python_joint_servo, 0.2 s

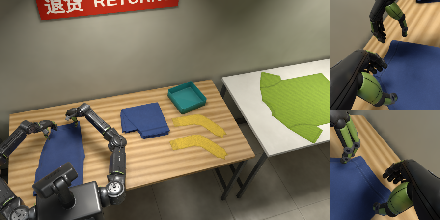R joints 81 17 -63 57 71 -66 9, 672 -63 99, -4 14 -99, 89 46 3, 60, tips 15 9 124, 21 84 125, 4 85 125, -13 85 122, -28 87 109. L joints 93 31 -88 77 92 -54 11, 608 68 106, -4 -13 -99, -80 60 -4, 61, tips 15 -9 125, 21 -84 125, 4 -85 126, -13 -85 122, -28 -87 109. Torso joints 296. Base. Camera -597 -155 1673, 59 -26 -77, -32 -95 8
right.servo_j([1.422, 0.303, -1.094, 0.989, 1.244, -1.155, 0.166])
right.gripper.move(0.060)
right.move_thumb(0.015, 0.009, 0.124)
right.move_index(0.021, 0.084, 0.125)
right.move_middle(0.004, 0.085, 0.125)
right.move_ring(-0.013, 0.085, 0.122)
right.move_little(-0.028, 0.087, 0.109)
left.servo_j([1.632, 0.536, -1.537, 1.336, 1.613, -0.944, 0.190])
left.gripper.move(0.061)
left.move_thumb(0.015, -0.009, 0.125)
left.move_index(0.021, -0.084, 0.125)
left.move_middle(0.004, -0.085, 0.126)
left.move_ring(-0.013, -0.085, 0.122)
left.move_little(-0.028, -0.087, 0.109)
torso.move(0.296)
base.move(0.000, 0.000, 0.000)

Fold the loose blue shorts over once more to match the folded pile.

right.servo_j([1.420, 0.287, -1.089, 0.942, 1.241, -1.137, 0.163])
right.move_middle(0.004, 0.084, 0.125)
right.move_ring(-0.013, 0.086, 0.122)
right.move_little(-0.028, 0.088, 0.109)
left.servo_j([1.621, 0.480, -1.542, 1.226, 1.618, -0.930, 0.187])
